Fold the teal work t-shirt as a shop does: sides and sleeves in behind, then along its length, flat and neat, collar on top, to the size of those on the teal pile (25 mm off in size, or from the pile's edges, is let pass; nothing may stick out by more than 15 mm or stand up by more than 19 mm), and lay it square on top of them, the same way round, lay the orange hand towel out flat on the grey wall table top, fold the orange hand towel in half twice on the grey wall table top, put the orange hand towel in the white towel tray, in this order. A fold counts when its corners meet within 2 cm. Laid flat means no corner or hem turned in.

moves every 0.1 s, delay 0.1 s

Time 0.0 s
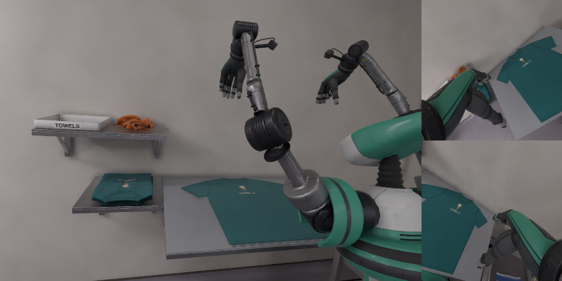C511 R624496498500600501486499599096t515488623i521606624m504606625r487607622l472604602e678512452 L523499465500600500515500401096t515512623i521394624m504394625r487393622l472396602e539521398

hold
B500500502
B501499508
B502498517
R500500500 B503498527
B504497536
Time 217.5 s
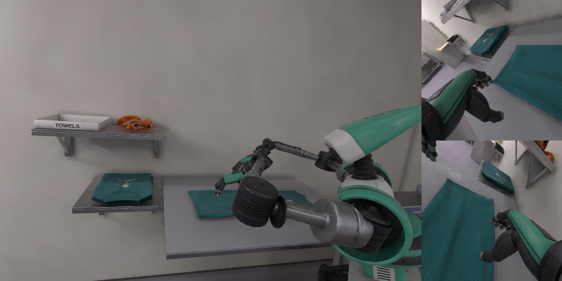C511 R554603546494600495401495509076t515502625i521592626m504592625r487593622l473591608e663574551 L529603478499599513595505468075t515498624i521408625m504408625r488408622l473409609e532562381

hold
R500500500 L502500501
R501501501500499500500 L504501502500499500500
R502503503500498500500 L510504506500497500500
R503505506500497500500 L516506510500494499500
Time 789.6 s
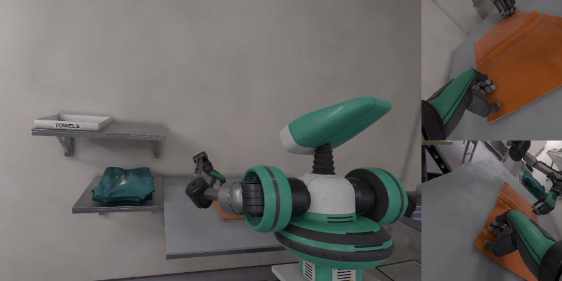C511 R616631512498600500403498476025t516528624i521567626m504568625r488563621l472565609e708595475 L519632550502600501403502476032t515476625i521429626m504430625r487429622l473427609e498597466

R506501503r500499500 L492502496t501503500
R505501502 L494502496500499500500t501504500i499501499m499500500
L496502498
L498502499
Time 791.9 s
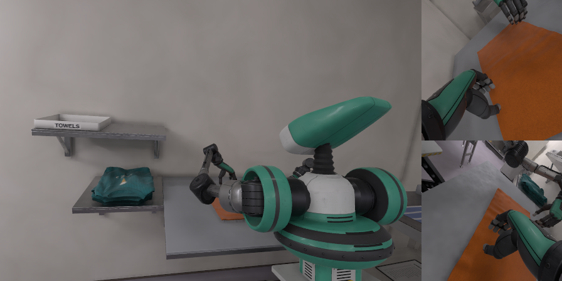C511 R600619511500600499403500477039t515520624i521574626m504574625r488574621l472576609e695600488 L533620552500600499403500477040t515481624i521426625m504426625r487425622l472423609e502594471

R469501496t500496500i500503500m500503500r500503500l500503500 L532501506t500503500i500497500m500497500l500497500
R468504496t500498500 L534503506
R468505496t501497500i500503500m500503500r500503500l500503500 L534504506t500503500i500498500m500498500r500498500l500497500
R469506496e476503512 L533506506i500498500m500498500r500497500e515498508
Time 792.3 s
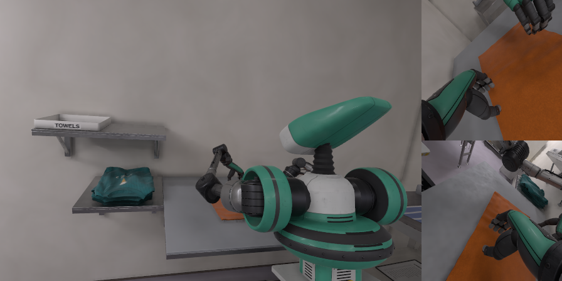C511 R587620509500600499403500477046t514516624i521577626m504577625r488578621l472580609e684603495 L546621554500600499403500477046t515484624i521422625m504422625r487422622l472420609e508594474

R473507496t500497500i500503500m500503500r500503500l500503500 L528506505i500498500m500498500l500498500
R478507496501500500500t500498500 L523507504
R485508497i500501500l500501500 L516508502t500501500i500499500
R489509497 L510509502
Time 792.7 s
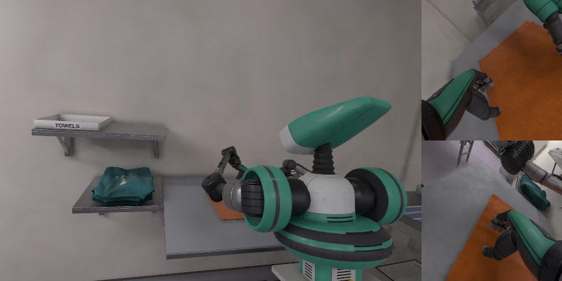C511 R576623507500600499403500477051t515514624i521580626m504580625r488581621l472583609e675604498 L557623557500600499403500477051t515486624i521420625m504420625r487419622l472417609e514594477

R493511498 L506510501
R495512498 L505511500500501500500
R497511499 L503511500
R498509499 L501509500
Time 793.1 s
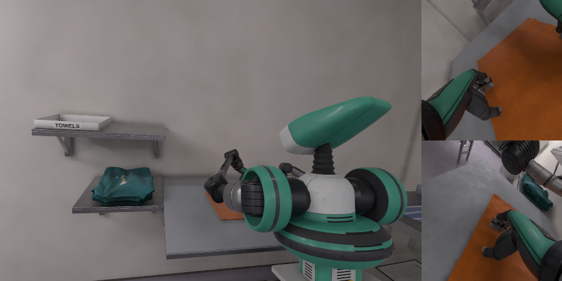C511 R573627507500600500403500477052t515514624i521580626m504581625r488581621l472583609e673606498 L560628558500600499403500477051t515486624i521420625m504420625r487419622l472417609e516596477

R499506500 L500507500
R500504500 L500504500
hold
hold
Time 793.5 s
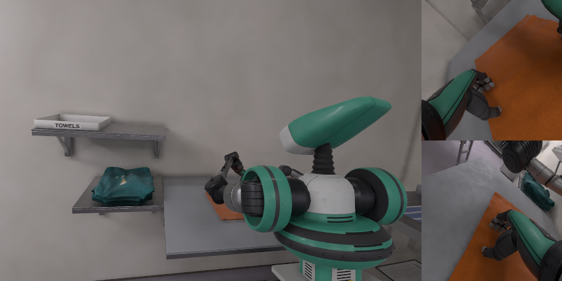C511 R572630507500600500403500477052t515514624i521580626m504581625r488581621l472583609e673607498 L561631558500600499403500478051t515486624i521420625m504420625r487419622l472417609e517597477

L500500499
hold
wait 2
R501501500
R501502500 L498502499501500499500
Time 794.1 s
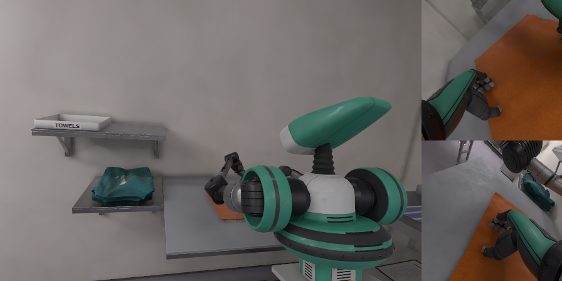C511 R572630507500600500403500477052t515514624i521580626m504581625r488581621l472583609e673607498 L561631558500600499403500478051t515486624i521420625m504420625r487419622l472417609e517597477

R501503500500501501500 L498503499
R500504500 L499504499
R500504500 L501503500
R500504500 L500504500
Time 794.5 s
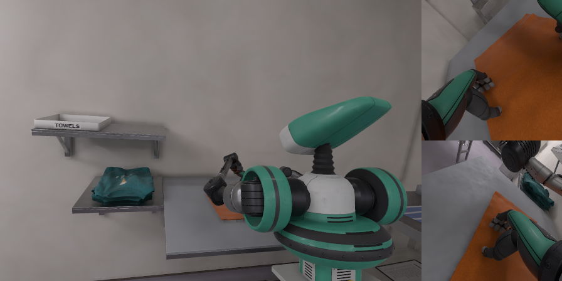C511 R572631507499600500402499478052t515513624i521580626m504581625r488581621l472583609e674608497 L560632557501600500403501478052t515486624i521420625m504420625r487419622l472417609e516598476

R500504500 L500504500
Lt501500500
L500504500m500499500
hold
hold
Rm500500501 L500505500
hold
Lm500499501
Lt502499501
Ri500501499 Li500499500
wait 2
